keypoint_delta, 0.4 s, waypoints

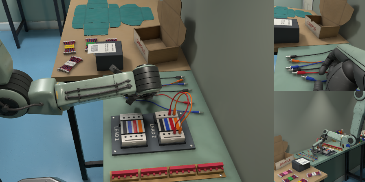R -6 612 709, -35 91 21, 51 0 86, 7, tips 22 38 129, 24 75 131, 8 52 89, -13 49 80. Base. Camera 633, 0 64 77, 100 -1 0

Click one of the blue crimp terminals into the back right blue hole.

R498502502498500494502500502t500500499i500500500m500500500r500500499 B500500500
